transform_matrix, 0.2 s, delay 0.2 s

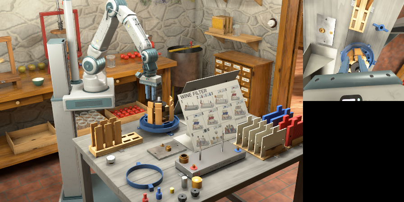R 367 -339 216, 0 0 -100, -73 68 0, 26. Base. Camera 200 -2068 882, 9 93 -37, 99 -11 -2
matrix: -0.683 -0.731 0.001 0.367 -0.731 0.683 -0.003 -0.339 0.001 -0.003 -1.000 0.216; gripper: 0.026
base: 0.000 0.000 0.000

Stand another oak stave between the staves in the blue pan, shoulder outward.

matrix: -0.789 -0.614 0.000 0.277 -0.614 0.789 -0.002 -0.378 0.002 -0.002 -1.000 0.201
